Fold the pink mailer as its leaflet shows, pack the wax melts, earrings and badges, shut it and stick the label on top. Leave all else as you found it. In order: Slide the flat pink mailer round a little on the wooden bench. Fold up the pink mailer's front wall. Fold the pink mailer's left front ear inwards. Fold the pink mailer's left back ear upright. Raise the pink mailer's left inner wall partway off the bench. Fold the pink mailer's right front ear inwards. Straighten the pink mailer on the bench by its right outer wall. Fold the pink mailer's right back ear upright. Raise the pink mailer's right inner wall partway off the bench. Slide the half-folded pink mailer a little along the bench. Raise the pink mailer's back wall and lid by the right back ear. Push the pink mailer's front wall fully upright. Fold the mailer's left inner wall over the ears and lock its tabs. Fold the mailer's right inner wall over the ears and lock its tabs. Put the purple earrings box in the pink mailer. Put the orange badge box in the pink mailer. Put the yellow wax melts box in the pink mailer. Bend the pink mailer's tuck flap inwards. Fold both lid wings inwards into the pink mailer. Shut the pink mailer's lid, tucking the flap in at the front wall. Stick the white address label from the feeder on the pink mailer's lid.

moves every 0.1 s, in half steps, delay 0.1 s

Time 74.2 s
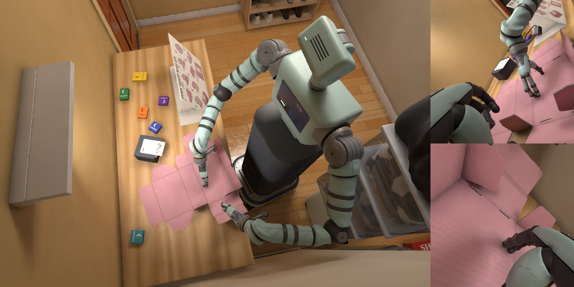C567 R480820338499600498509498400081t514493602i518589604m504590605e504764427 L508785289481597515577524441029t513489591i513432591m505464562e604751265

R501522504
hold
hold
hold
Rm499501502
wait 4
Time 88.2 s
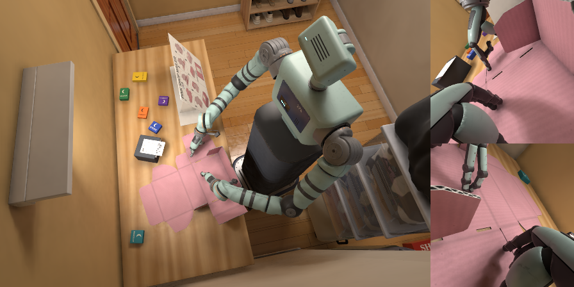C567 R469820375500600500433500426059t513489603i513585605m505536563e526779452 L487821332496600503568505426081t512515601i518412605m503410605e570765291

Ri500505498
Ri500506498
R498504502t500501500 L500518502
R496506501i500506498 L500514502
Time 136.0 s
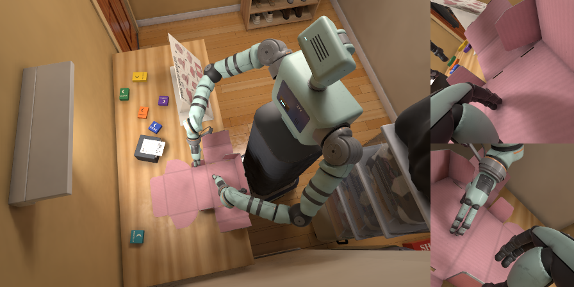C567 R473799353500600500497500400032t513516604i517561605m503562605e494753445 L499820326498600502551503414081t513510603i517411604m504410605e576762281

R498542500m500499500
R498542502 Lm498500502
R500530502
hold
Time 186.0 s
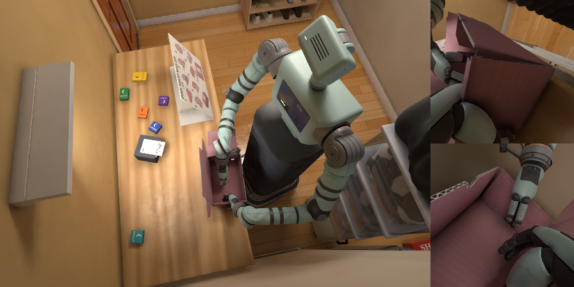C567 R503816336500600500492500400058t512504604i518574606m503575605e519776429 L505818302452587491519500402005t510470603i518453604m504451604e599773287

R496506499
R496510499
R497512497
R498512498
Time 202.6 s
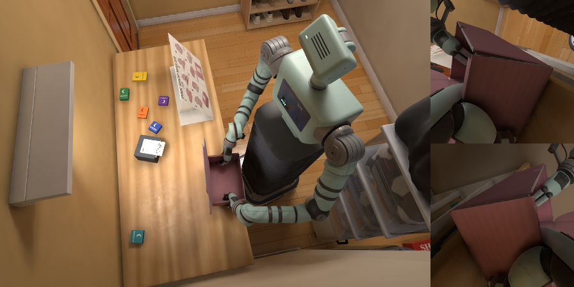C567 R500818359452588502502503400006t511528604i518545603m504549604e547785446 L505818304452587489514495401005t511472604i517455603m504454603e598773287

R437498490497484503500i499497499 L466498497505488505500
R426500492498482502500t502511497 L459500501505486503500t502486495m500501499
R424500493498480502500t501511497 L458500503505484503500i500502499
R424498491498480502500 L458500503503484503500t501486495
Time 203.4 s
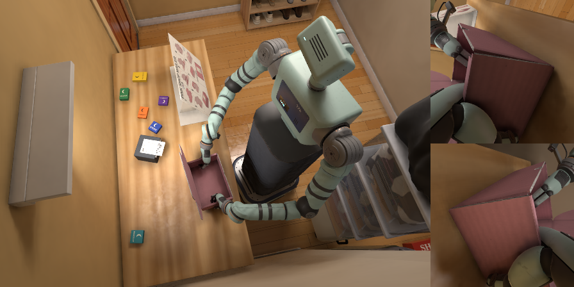C567 R470818355451587490526504403006t512529604i517546604m504549604e513772445 L489818302455587479537497407006t512473604i517455603m504453603e586773292

R486498499t500499500i500501500 L493500505t500501500i500499500m500500499
Rt500499500i500501500m500501500 Lt500501500m500499500
R504500501t500498500i500502500m500502500 Lt500501500i500497500m500497500
Rt500498500i500503500m500503500 Lt500501499i500497500m500497500
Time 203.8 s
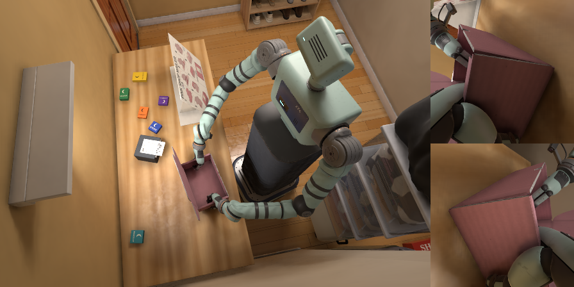C567 R466818354451587488529503404010t512527604i517548604m504550604e512771445 L487818302455587478539497408010t511476605i517454603m504453603e585773292

Rt500494500i500506501m500506501 Lt501504500i500493501m500493501
Rt501493500i500507501m500506501 Lt501505499i500492501m500491501
Rt501493500i500507501m500505501 Lt501505500i501492501m500492501
Rt501495500m500503501 Lt501503500i501494501m500495501
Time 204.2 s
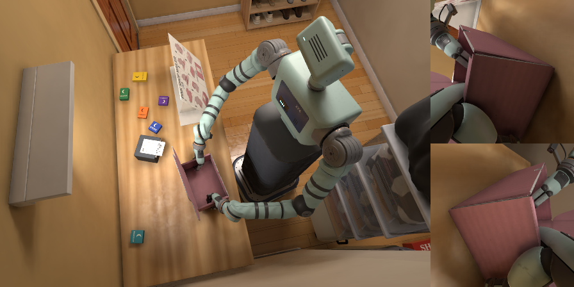C567 R466818354451587488529503404022t512521604i517554605m503556605e512771445 L487818302455587479539498408022t512480604i517446604m504445604e585773292

Rt501497500
Rt501500500i501502500m500501500
Rt500502500m500501500 Lt501500500
hold
Lt501499500
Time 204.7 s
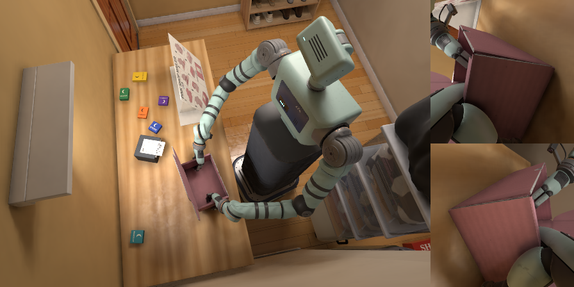C567 R466818354452587488529503404027t513519604i518559605m503559605e512771445 L487818302455587479539498408027t514482604i518442605m504442605e585773292

Rt500501500
Rt500501500 Lt500498500
R503492503t500497500i500503500m500504500 L504492499t500503500i500495500m500495500
R505454503t500495500i500504500m500505500e498498508 L506454499t499504500
R509410504t500496500e489490512 L510410500e507488477
R511392505 L512392501
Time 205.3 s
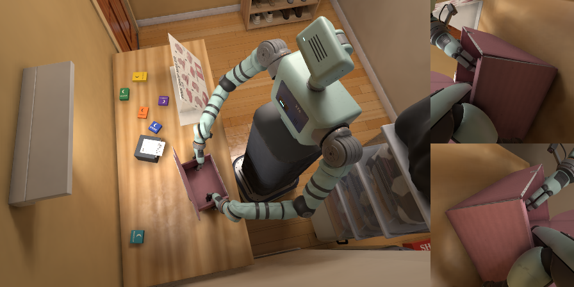C567 R467811354452587488529503404033t513516604i518562605m503562605e511770447 L487811302455587479539498408034t513484604i518438605m504438605e587772289

R512392509498502498500t500498500i500503500m500502500 L516394501502498500500t500502500i500497500m500497500
R521410535494506489500t500498500m500502500 L536410502511492496500
R529432566488510479500t500498500 L561432501524486493500
R538454588482514469500 L582454502537480490500e572498481
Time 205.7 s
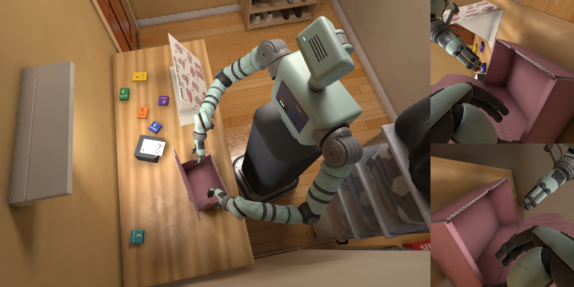C567 R470792358454588487527500404037t513515604i518565605m503565605e507767451 L492792302456588480542501409038t513486604i518435605m504435605e589768283

R547468604478518462500 L598470503544474487500e590504491
R549476611476520460500e564488610 L604476502546472486500e603502498
R548478609476520458500e573482606 L604478500548472486500
R546478608476520458500e580470602 L603480498548470486500
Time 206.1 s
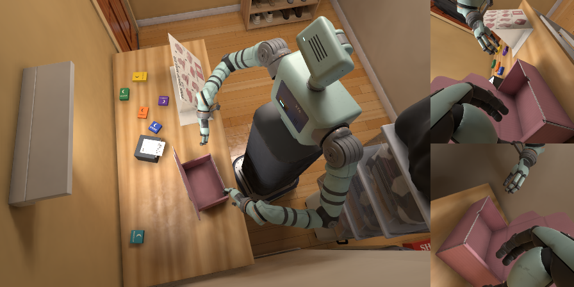C567 R480784379476594477512480403039t513514604i518565605m503565605e517764474 L512785303465594501558522422039t513486604i518435605m504434605e608768280

R541482601480520461500e582466592 L595484498546472488500
R527488563487512475500 L560488499528484492500
hold
L500500498
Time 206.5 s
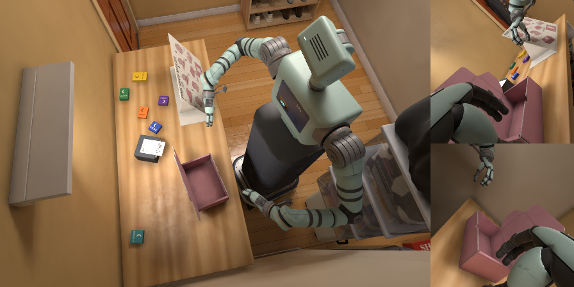C567 R489780398497594465492465407039t513514604i518565605m503565605e533758492 L532781304471593523573537443039t513486604i518434605m504434605e629766283

L497500497502500498500
hold
hold
hold
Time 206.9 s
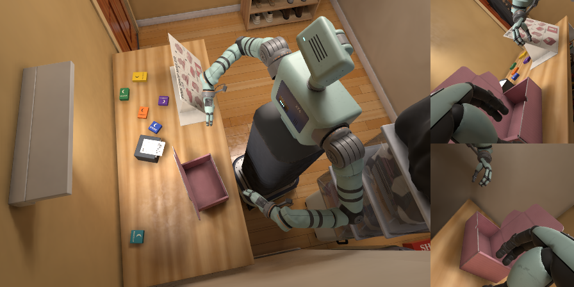C567 R488781398497594465492465407039t513514604i518565605m503565605e532758492 L531781303472593524574537444039t513486604i518434605m504434605e629766283

hold
R503498503 L502498500
R503498505 L502498500
R505498505 L504498501
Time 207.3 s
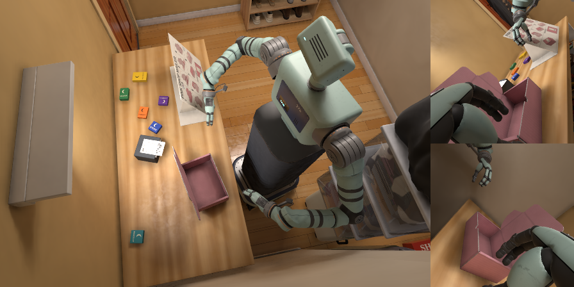C567 R489781398497594465492465407039t513514604i518565605m503565605e533758492 L531781304471593524574537443039t513486604i518434605m504434605e629766283

hold
hold
hold
R500496500 E495500
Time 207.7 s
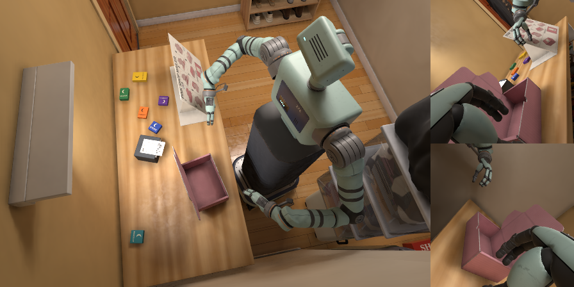C567 R489781399497594465492465407039t513514604i518565605m503565605e533758493 L532781304471593524574537443039t513486604i518434605m504434605e630766283

E478499
E449498
E416496
E386495
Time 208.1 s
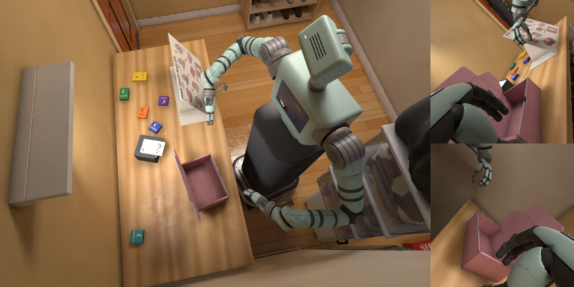C567 R489781399497594465492465407039t513514604i518565605m503565605e533758493 L532781304471593524574537443039t513486604i518434605m504434605e630766283

E365494
E354494
E354494
E366494
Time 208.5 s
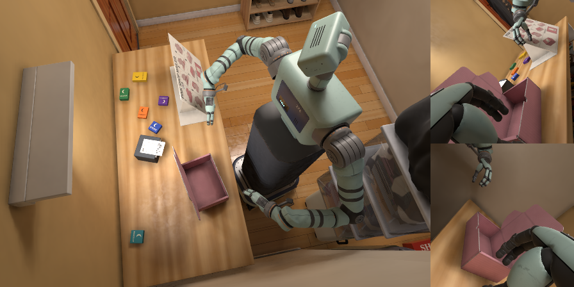C567 R489781399497594465492465407039t513514604i518565605m503565605e533758493 L532781304471593524574537443039t513486604i518434605m504434605e630766283

E389495
E421497
hold
hold
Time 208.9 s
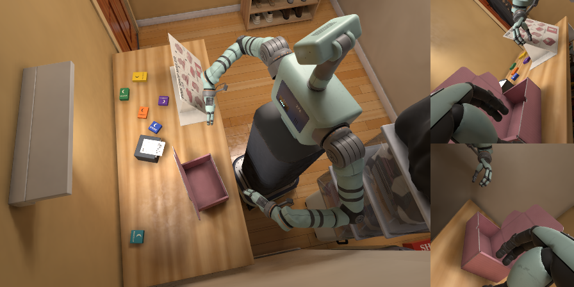C567 R489781399497594465492465407039t513514604i518565605m503565605e533758493 L532781304471593524574537443039t513486604i518434605m504434605e630766283

hold
hold
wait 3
B500500498
B500498492
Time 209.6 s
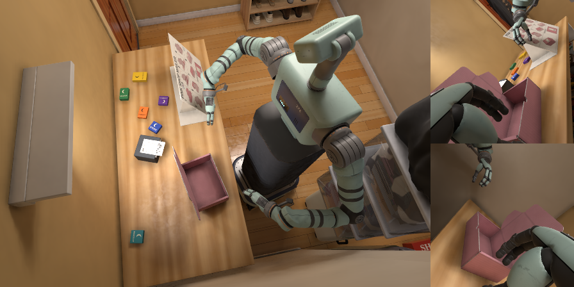C567 R489781399497594465492465407039t513514604i518565605m503565605e533758493 L532781304471593524574537443039t513486604i518434605m504434605e630766283

B500496480
B501494468
B501492457
B501489447
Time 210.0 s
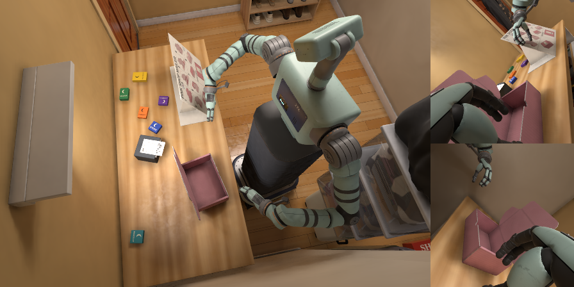C567 R490781407495594465485465407039t513514604i518565605m503565605e542758500 L525781309473593526569538438039t513486604i518434605m504434605e619766282

B500487438
B500487432
B501486428
B501486426
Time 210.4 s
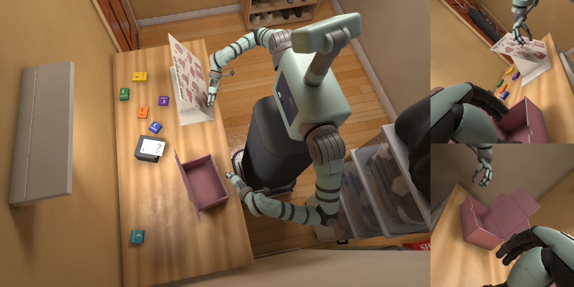C567 R493781431488594467467465412039t513514604i518565605m503565605e564758512 L509781328479593531556537426039t513486604i518434605m504434605e594766283

B501486425
B501486427
B500486432
B500488439
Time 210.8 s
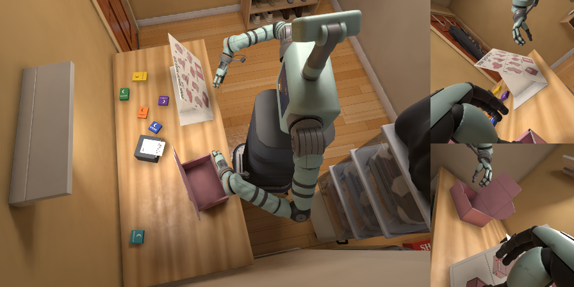C567 R503781457481594471448465422039t513514604i518565605m503565605e590758519 L495781353487593535537537415039t513486604i518434605m504434605e569766289

B501490446
B501491456
B500493467
B500496479
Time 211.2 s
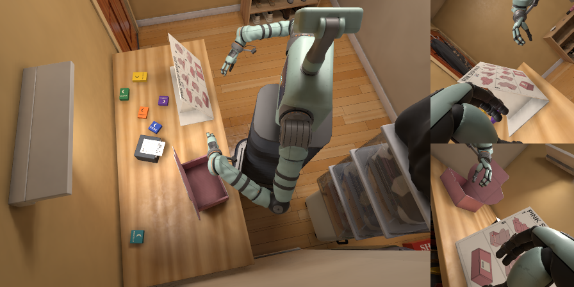C567 R514781473476594474437465431039t513514604i518565605m503565605e607758520 L489781371492593536524537410039t513486604i518434605m504434605e554766296

B500499490
B501499493
B502498485
R500498500 B504496472
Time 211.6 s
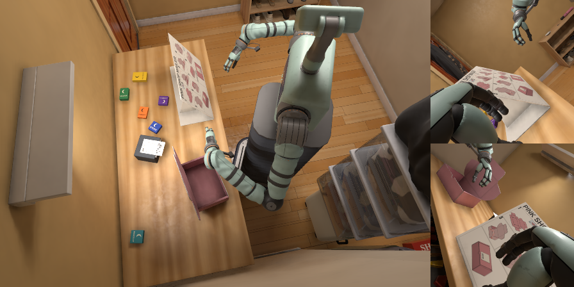C567 R516781476475594475434465433039t513514604i518565605m503565605e611758520 L488781376493593537520537410039t513486604i518434605m504434605e549766298

B506494460
B507493450
B507492441
B508491434
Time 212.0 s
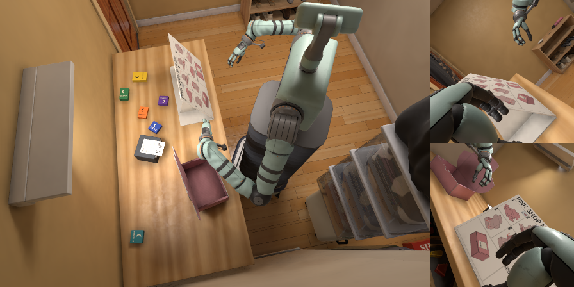C567 R525781487472594478426465443039t513514604i518565605m503565605e627758518 L483781392498593537508537408039t513486604i518434605m504434605e532766308

B509490429
B510489426
B510489425
B509489426
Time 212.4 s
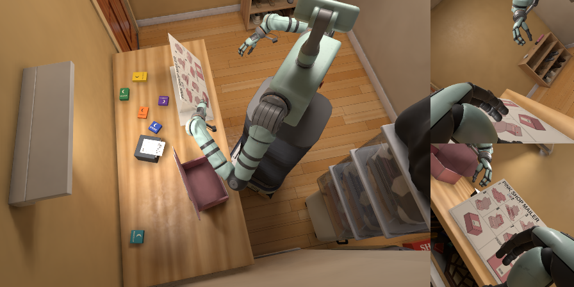C567 R542781503468594485415465460039t513514604i518565605m503565605e649758511 L481781419507593537487537408039t513486604i518434605m504434605e509766327

B509490430
B508491435
B507492442
B506493451
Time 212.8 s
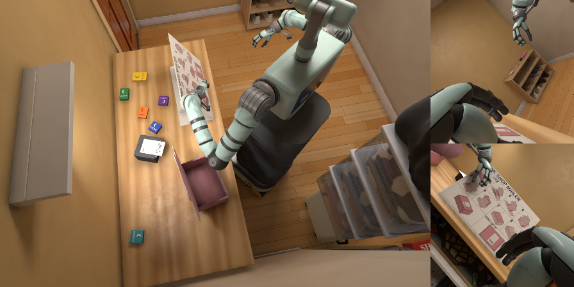C567 R562781515466594492409465479039t513514604i518565605m503565605e667758500 L484781446514593534468537413039t513486604i518434605m504434605e493766348

B505495462
B504496473
B502498485
hold
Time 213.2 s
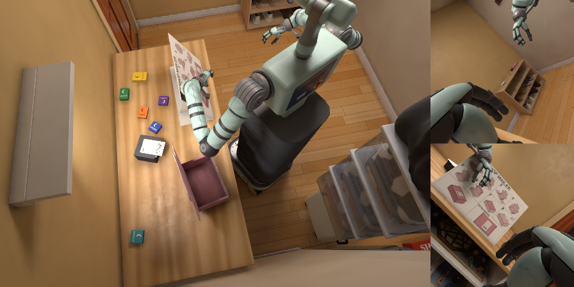C567 R572781519465594496407465489039t513514604i518565605m503565605e674758495 L488781459518593533459537417039t513486604i518434605m504434605e487766359

hold
hold
hold
hold
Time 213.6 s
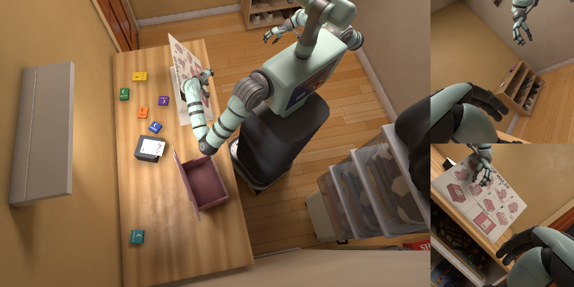C567 R572781519465594496407465489039t513514604i518565605m503565605e674758495 L487781459518593533459537417039t513486604i518434605m504434605e487766359

hold
E503500
E515500
E536500
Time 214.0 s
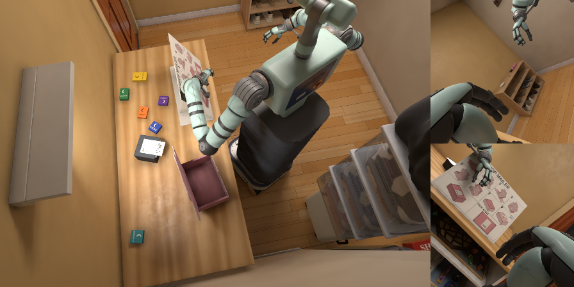C567 R572781519465594496407465489039t513514604i518565605m503565605e674758495 L488781459518593533459537417039t513486604i518434605m504434605e487766359

E560500
E585500
E608500
E628500
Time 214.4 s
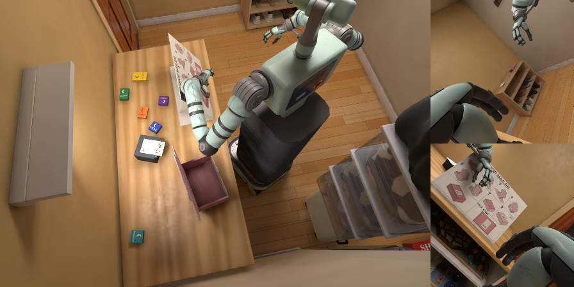C567 R572781519465594496407465489039t513514604i518565605m503565605e674758495 L488781459518593533459537417039t513486604i518434605m504434605e487766359

E646500
E660500
E670500
E676500
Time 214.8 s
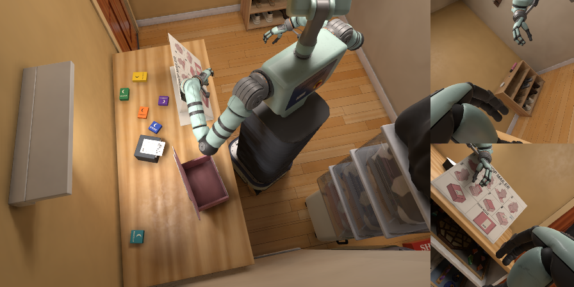C567 R572781519465594496407465489039t513514604i518565605m503565605e674758495 L488781459518593533459537417039t513486604i518434605m504434605e487766359

E678500
E675500
E668500
E658500
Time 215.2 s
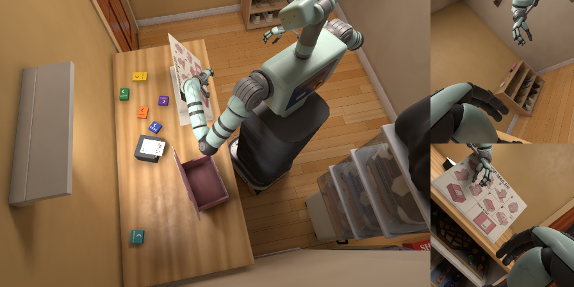C567 R572781519465594496407465489039t513514604i518565605m503565605e674758495 L487781459518593533459537417039t513486604i518434605m504434605e487766359

E643500
E625500
E604500
E581500
